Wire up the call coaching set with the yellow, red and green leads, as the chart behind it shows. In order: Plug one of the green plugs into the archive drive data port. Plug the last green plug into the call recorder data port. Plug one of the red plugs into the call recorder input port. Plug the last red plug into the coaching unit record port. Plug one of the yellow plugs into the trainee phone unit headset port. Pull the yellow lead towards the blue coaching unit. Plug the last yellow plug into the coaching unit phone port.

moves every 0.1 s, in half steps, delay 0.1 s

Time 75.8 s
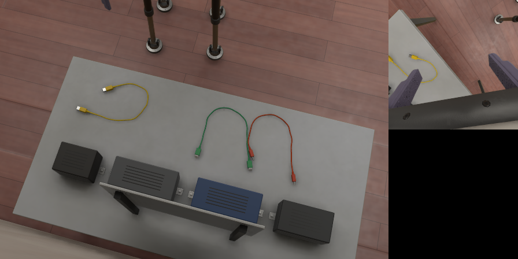C572 R441800461499600499561501579110e526775467

hold
B501502500
B503506500
B507513500
B510520500
B514527500
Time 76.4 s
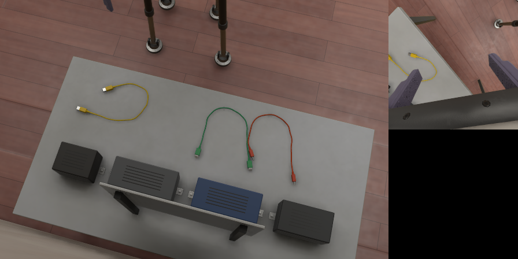C572 R443800459499600499561501579110e528774465

B516532500
B519537500
B521540500
B522543500
B523544499
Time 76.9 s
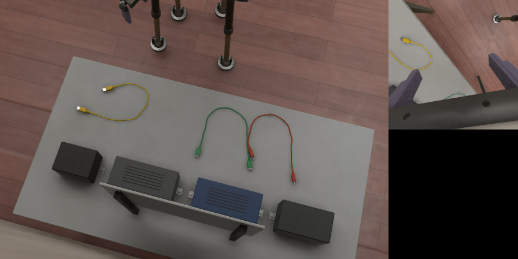C572 R459800448499600499561501579110e543774455

B523545499
B522544500
B521542500
B520538500
B518534500
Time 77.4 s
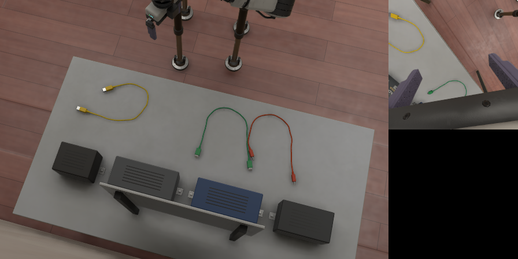C572 R479800433498600499561501579110e563775440

B515529500
B512524500
B509517500
B505511500
hold
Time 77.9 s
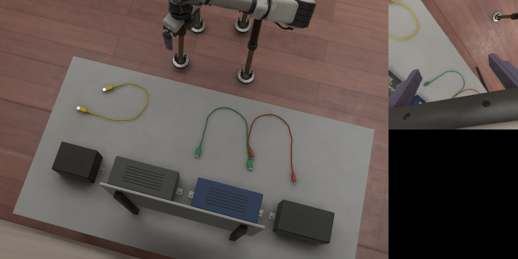C572 R491800425498600500561501579110e575775431

hold
hold
hold
hold
hold
hold
